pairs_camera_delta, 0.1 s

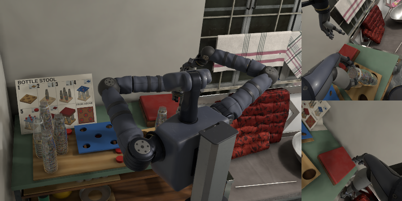R 203 -114 1975, -5 85 53, -62 -44 65, 96, tips 15 -12 123, 21 106 124, 4 106 125, -13 107 122, -28 104 102. L 151 41 1790, -6 85 52, -23 50 -84, 30, tips 16 -23 125, 24 -67 126, 6 -68 126, -10 -43 56, -22 -42 51. Base. Camera 1255, 5 -85 -53

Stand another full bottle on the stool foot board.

R: position x=-1 y=+0 z=-1 | L: position x=+6 y=-1 z=+8 rotation rx=+0.5 ry=+0.4 rz=+0.2 grip=-15 thumb thumb_x=+1 thumb_y=-17 thumb_z=-4 index index_x=-1 index_y=+9 index_z=-2 middle middle_x=+0 middle_y=+8 middle_z=-3 ring ring_x=+0 ring_y=+0 ring_z=+0 little little_x=+1 little_y=+1 little_z=+1 | base forward=+0 left=+0 turn_left=+0.0
